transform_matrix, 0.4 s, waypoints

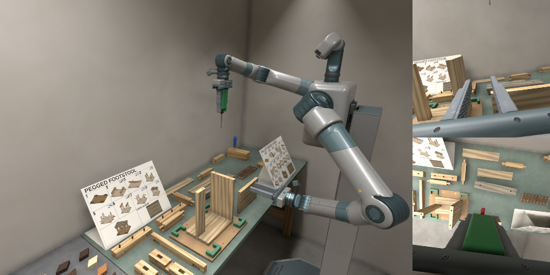R 549 171 571, 0 1 -100, -2 -100 -1, 42. L 285 247 212, 100 0 0, 0 -100 0, 44. Base. Camera -150 1265 823, 56 -77 -31, -80 -59 1
right matrix: 1.000 -0.023 0.005 0.549 -0.023 -1.000 0.008 0.171 0.004 -0.009 -1.000 0.571; gripper: 0.042
left matrix: -0.001 0.003 1.000 0.285 0.001 -1.000 0.003 0.247 1.000 0.001 0.001 0.212; gripper: 0.044
base: 0.000 0.000 0.000

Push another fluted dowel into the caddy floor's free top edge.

right matrix: 1.000 -0.022 0.005 0.549 -0.022 -1.000 0.008 0.170 0.004 -0.008 -1.000 0.572; gripper: 0.032
left matrix: -0.002 0.004 1.000 0.285 0.002 -1.000 0.004 0.247 1.000 0.002 0.002 0.212
base: 0.050 -0.108 0.002
